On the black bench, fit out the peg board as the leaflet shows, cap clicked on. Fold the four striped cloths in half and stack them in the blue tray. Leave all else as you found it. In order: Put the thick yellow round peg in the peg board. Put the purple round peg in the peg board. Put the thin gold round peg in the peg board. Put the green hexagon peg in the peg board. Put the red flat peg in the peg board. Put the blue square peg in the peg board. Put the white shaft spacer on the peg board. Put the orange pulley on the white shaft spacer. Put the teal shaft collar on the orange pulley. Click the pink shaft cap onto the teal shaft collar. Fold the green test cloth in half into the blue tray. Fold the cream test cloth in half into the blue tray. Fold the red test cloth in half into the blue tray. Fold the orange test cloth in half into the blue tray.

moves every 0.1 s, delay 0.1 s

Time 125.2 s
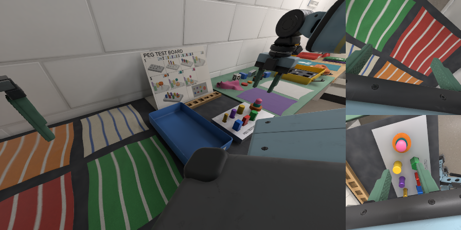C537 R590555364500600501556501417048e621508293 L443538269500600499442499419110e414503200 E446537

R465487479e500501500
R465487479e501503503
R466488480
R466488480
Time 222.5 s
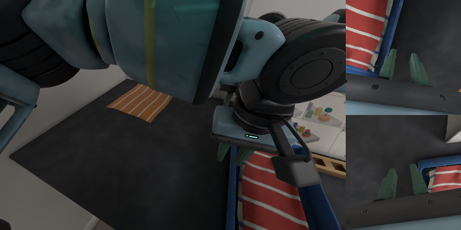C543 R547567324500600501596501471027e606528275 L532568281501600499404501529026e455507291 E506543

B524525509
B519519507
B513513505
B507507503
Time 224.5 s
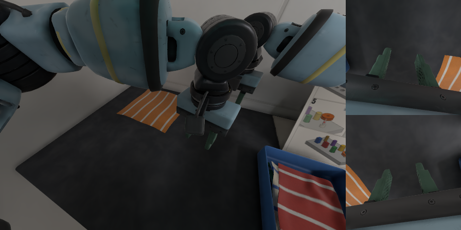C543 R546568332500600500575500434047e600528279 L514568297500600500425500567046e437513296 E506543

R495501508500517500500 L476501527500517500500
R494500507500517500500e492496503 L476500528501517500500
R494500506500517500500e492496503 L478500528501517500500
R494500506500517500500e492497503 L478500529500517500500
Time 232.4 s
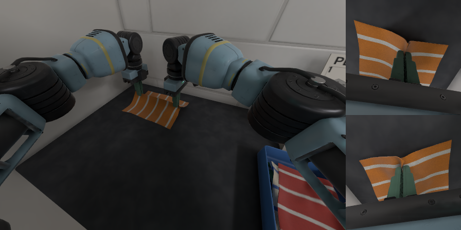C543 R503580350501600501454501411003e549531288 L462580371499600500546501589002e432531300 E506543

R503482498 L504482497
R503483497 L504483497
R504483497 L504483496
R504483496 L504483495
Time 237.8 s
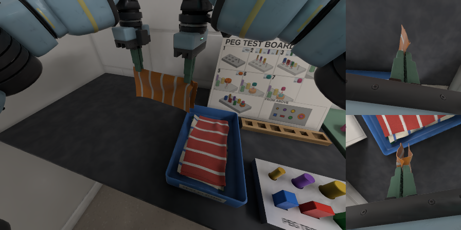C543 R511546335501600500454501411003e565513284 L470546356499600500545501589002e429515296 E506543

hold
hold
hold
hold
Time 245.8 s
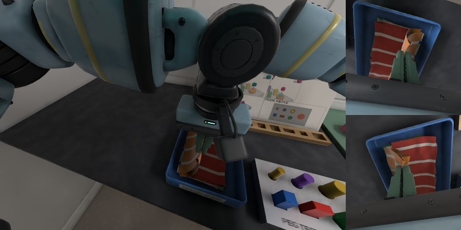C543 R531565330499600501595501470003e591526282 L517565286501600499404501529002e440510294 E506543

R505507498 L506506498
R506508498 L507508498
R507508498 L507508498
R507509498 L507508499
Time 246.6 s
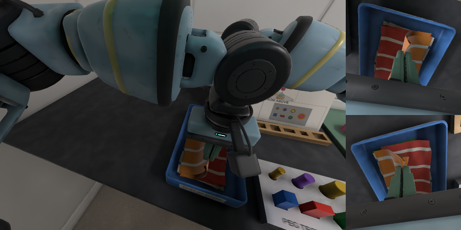C543 R537571328500600501595501470003e598530280 L523572284501600499404501529002e446512295 E506543

R507511497 L508510498499501500500
R508510497e507502497 L507510498
R508510498 L507510497500500500500
R507510498 L508510497
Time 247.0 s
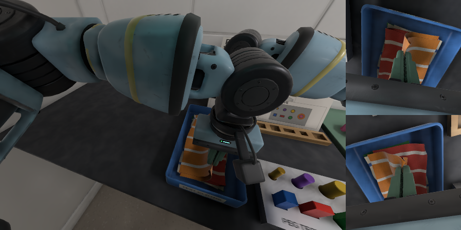C543 R540576327500600501595501470003e601532278 L526576283501600498405501530002e449514295 E506543

R508510497 L508511498
R508510497 L507510498
R508510498 L507510498
R508510498 L508510498
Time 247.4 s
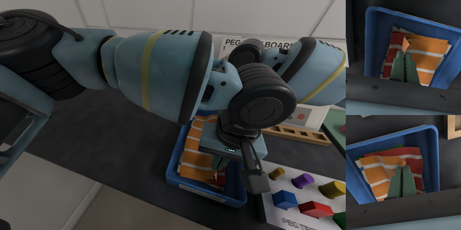C543 R544581326500600501595501470003e605534277 L529581282500600499405501530002e453516295 E506543

R507510498 L508510498
R507510497 L507510498
R507508498 L506508498
R505506499 L505506498
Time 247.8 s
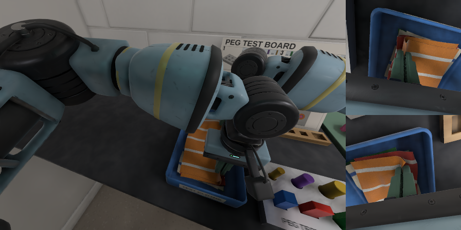C543 R547585325500600501595501470003e607537275 L533585281501600498405501530002e456519295 E506543

R503504499 L503503499
hold
R500500500
hold
L500500500500501500500
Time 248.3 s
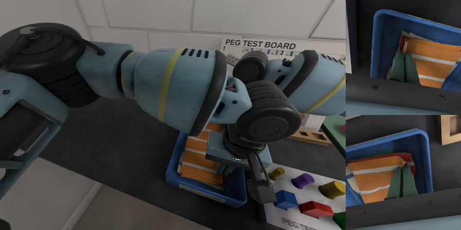C543 R548586325500600501595501470003e608537275 L533586281501600499405501530002e457519295 E506543

hold
R500500500500501500524 L500500500500500500524
hold
hold
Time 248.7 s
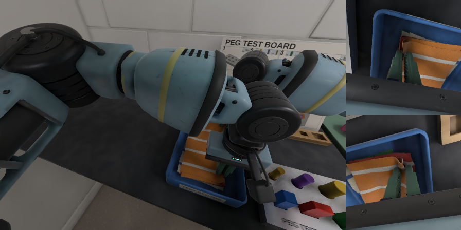C543 R548586325500600501595501469025e608537275 L533586281501600499405501531021e457519295 E506543

hold
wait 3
R500497500 L500497500
R500492500 L500493500
R500485500 L500486500
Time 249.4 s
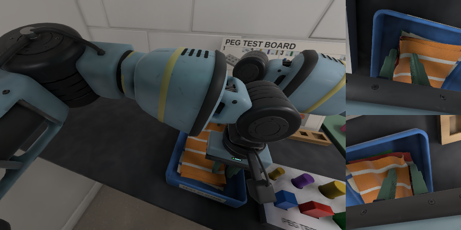C543 R547585325500600501595501469027e608537275 L533585281501600499405501531026e457519295 E506543

R500480500e498487500 L500481500e499488496
R500477500500499500500 L500477500
R500475500 L500474500
R500474500 L500474499
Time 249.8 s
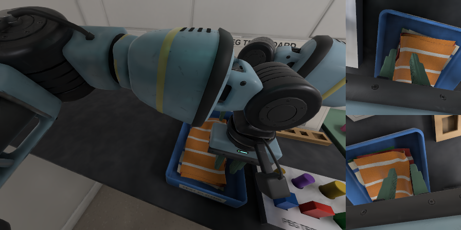C543 R548576325500600501595501470027e607531275 L533576281501600499405501531026e456514293 E506543

R500474500 L500474499
R500475499 L500476500
R500477499 L500478500
R500484500 L500484499
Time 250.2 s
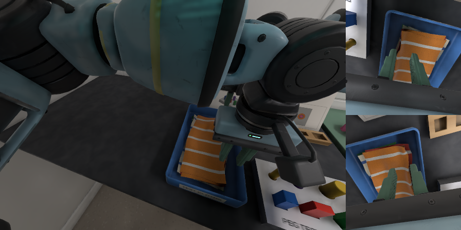C543 R548565325500600501595501470027e606527275 L533565281501600499405501530026e456509292 E506543

R500491500 L500490500
R500496500499500500500
hold
hold
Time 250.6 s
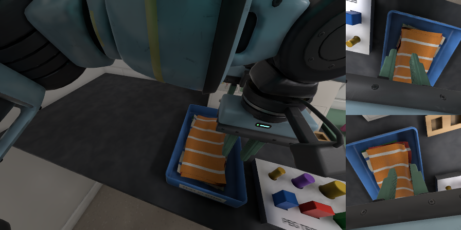C543 R548561325500600501595501470027e605526275 L533562281501600499405501531026e456508291 E506543

hold
R499499501500501500540 L497498500500501500540
R497497501500503500540 L493496501500503500540e493496500
R495494501500505500540 L487493503501505500540e487494500
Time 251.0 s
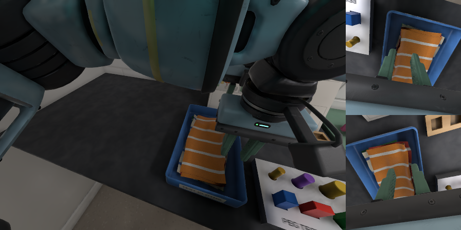C543 R547560325499600500595501468045e604525275 L532561281501600499405501532043e455508291 E506543

R493491500500507500540e493490501 L481490504501507500540e482495502
R490487501500511499540 L473486506501511500540e475496503
R487484501500513499537e487483502 L468483508501513500538
R485483501499514500500e486481501 L464483509500514501500
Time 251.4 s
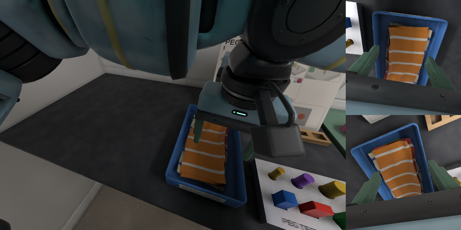C543 R543555325501600501589500454103e600520276 L521555284501600500411500546101e444506292 E506543

R486482500500515500500e486482501 L462482509500515501500
R485485499500516500500e487486501 L461486510500516500500
R485490498500516500500e488490502 L461490511500516500500
R484494498500516500500e489493502 L460495512500515501500
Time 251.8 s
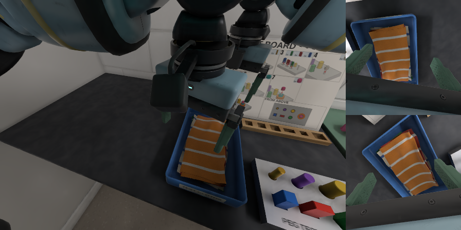C543 R537549325501600500576500435110e595514277 L505549288501600500424501565110e428507293 E506543

R484498497500516500500e489495503 L460498512500516501500
R484499496500516500500e490497503 L460499513500516501500
R483498495500516501500e490494502 L461498513500516500500
R483498494499516501500 L461499514500516500500
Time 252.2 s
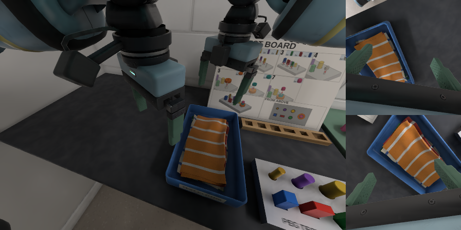C543 R529548323500600500558500418110e590512278 L488548293501600500442500582110e412512291 E506543

R483498494499516500500 L461499515500516501500
R482499493500516500500 L462499516500516501500e468503487
R481499492500516500500 L463498517500516501500e469500485
R480499491500516500500 L464498518500517500500e472506487
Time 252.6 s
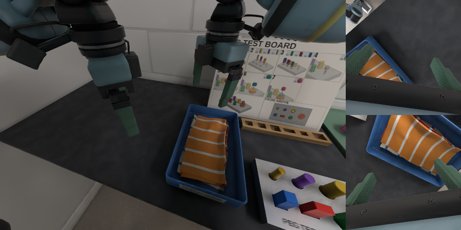C543 R522548320500600500536500407110e586509278 L471547300500600500463500593110e398515287 E506543

R480498491500516500500 L464499519500517500500e475510489
R479499490499516500500 L464499519500516501500e477503486
R478498489500516500500 L466498519501516501500e480501486
R478499489500516500500 L469498519501516500500e483505489
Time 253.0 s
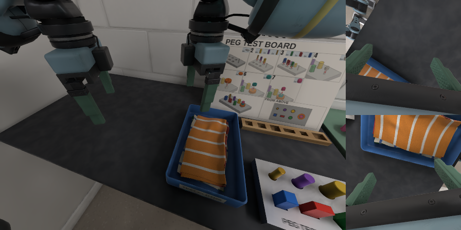C543 R513547316500600500513500401110e580506279 L456547309500600500487500599110e388517281 E506543

R479498490500515500500e486499503 L472499518500514500500e487507493
R482499492499512500500e488500503 L477499515500512500500e490506493
R486500494499509500500 L482500512501509501500e493500494
R491499495500506500500 L488500508501506501500e495496494
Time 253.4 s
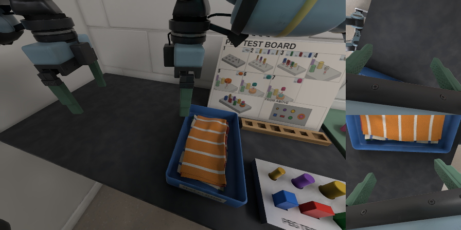C543 R505547312501600500494500400110e574505279 L446547315500600500506500600110e383519278 E506543

R495499497500503500500 L493499505500504500500e498495496
R498500499
L499500501
hold
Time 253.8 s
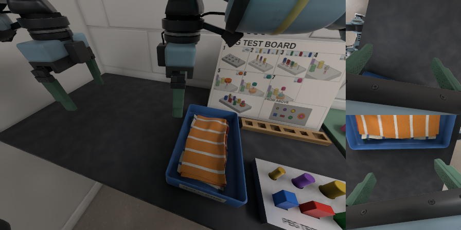C543 R504546311501600500491500400110e573505279 L444546317500600500509500600110e383518277 E506543

hold
E498500
E482500
E453500
E419500
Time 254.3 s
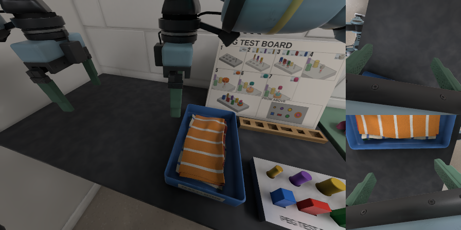C543 R498546311501600500498500400110e569505284 L438546313500600500503500600110e380518269 E502543

E393500
E383500
E391500
E417500
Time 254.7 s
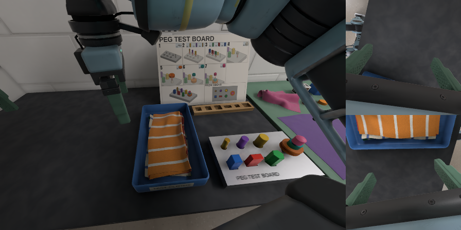C543 R461546301501600500543500410110e537505309 L407546276500600500458500591110e374518211 E475543

hold
hold
hold
hold
